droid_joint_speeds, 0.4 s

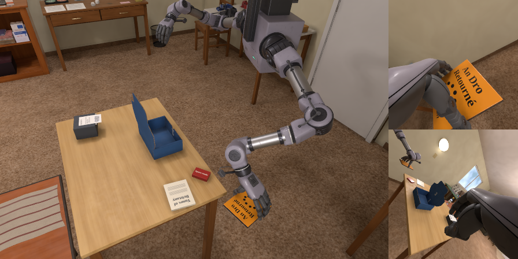R joints 20 68 113 114 -64 -44, 492 -332 1108, 29 35 -89, 34 83 44, 30, tips 15 24 125, 22 69 126, 5 69 125, -13 70 121, -33 70 109. L joints -30 71 104 38 -95 140, 270 660 828, -1 3 -100, 50 -86 -3, 96, tips 15 21 118, 27 -114 118, 5 -114 122, -17 -114 118, -41 -106 101. Torso joints 422. Base. Camera 593 1210 1702, -14 -76 -64, -99 17 2

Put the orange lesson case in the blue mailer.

[0.01, 0.00, 0.00, 0.00, -0.01, 0.00, 0.69, 0.000, 0.000, 0.000, 0.000, 0.000, 0.000, 0.000, 0.000, 0.000, 0.000, 0.000, 0.000, 0.000, 0.000, 0.000, 0.02, -0.02, 0.00, -0.02, -0.02, -0.02, 0.00, 0.000, 0.000, 0.000, 0.000, 0.000, 0.000, 0.000, 0.000, 0.000, 0.000, 0.000, 0.000, 0.000, 0.000, 0.000, 0.000, 0.023, -0.041, 0.112]
